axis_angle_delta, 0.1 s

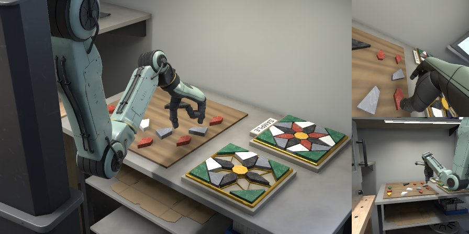R 578 -38 89, 0 -1 -100, 75 -66 1, 44, tips 19 13 149, 19 99 150, 8 52 90, -13 48 80. Base. Camera -633 -633 821, 78 41 -47, 47 -88 1

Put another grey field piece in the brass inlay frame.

position: 0.4 4.5 -1.4; rotation: 0.07 0.07 -1.00 3.2; gripper: 4.4; thumb: 0.0 0.0 0.0; index: 0.0 0.1 0.0; middle: 0.0 0.0 0.0; ring: 0.0 0.0 -0.1
base: 0.0 0.0 0.0
